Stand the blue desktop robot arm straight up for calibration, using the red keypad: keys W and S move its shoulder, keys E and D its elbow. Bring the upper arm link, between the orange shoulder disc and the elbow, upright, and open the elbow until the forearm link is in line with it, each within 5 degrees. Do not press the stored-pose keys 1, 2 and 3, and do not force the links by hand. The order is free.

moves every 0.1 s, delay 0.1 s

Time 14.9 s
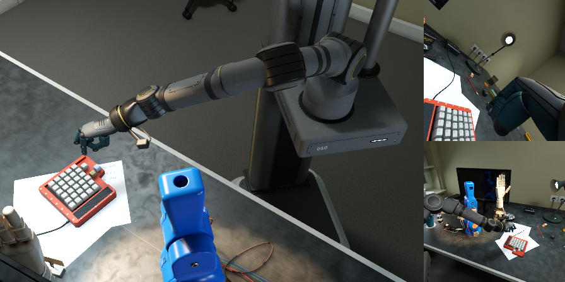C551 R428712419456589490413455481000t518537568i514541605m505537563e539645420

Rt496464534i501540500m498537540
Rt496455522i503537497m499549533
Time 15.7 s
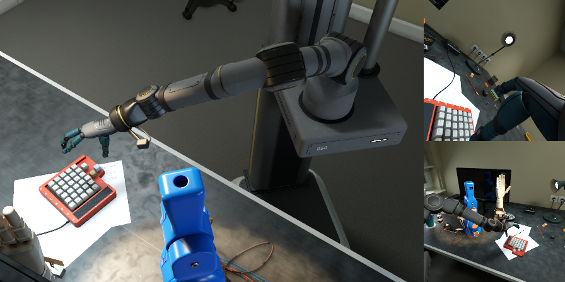C551 R428712419456589490413455481081t513490603i518589604m503589605e539645420

hold
hold
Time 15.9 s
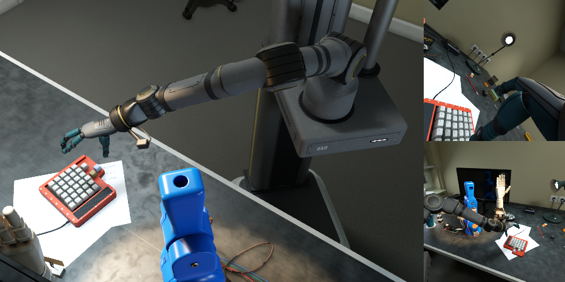C551 R428712419456589490413455481081t513490603i518589604m503590605e539645420

hold
hold
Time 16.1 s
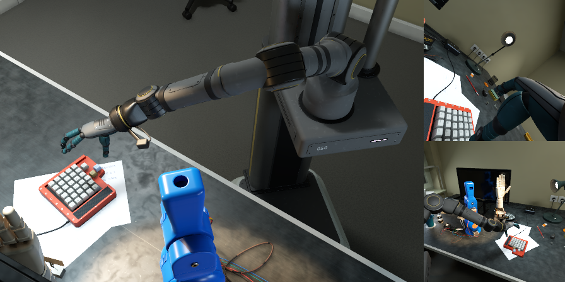C551 R428712419456589490413455481081t513489603i518589604m503590605e539645420

hold
hold
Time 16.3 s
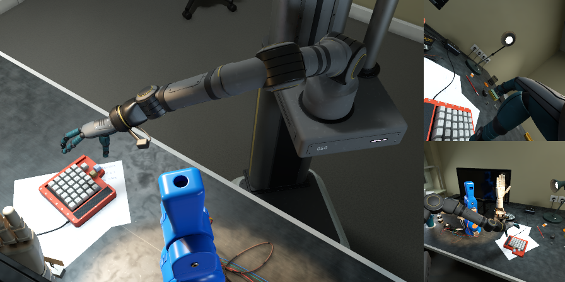C551 R428712419456589490413455481081t513489603i518589604m503590605e539645420

done
